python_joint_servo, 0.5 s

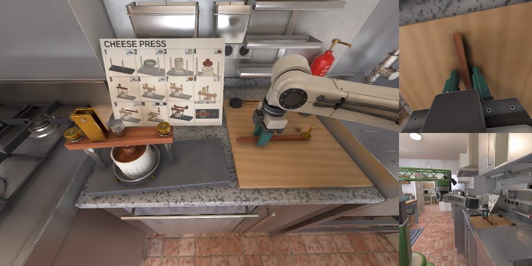R joints 66 84 -93 122 84 -91 -22, 780 -105 28, 0 0 -100, 98 -20 0, 30. Torso joints 359. Base. Head -14 48. Camera 519 176 410, 65 -16 -74, -24 -97 0
arm.servo_j([1.155, 1.471, -1.620, 2.138, 1.460, -1.585, -0.382])
arm.gripper.move(0.030)
torso.move(0.359)
base.move(0.000, 0.000, 0.000)
head.move(-0.245, 0.836)

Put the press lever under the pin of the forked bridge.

arm.servo_j([1.155, 1.470, -1.621, 2.137, 1.458, -1.584, -0.383])
arm.gripper.move(0.000)
